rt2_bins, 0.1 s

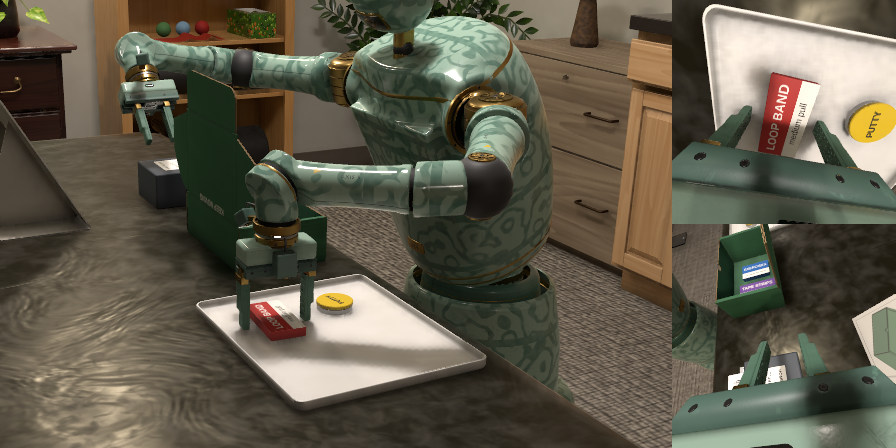R 587 -313 823, 0 70 -71, 100 0 0, 40. L 631 323 691, 1 0 -100, -100 7 -1, 86. Base. Camera 1227 1575 1294, -46 -83 -31, -88 48 3

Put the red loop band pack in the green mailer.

0 128 128 128 128 128 128 162 128 128 128 128 128 128 138 128 128 128
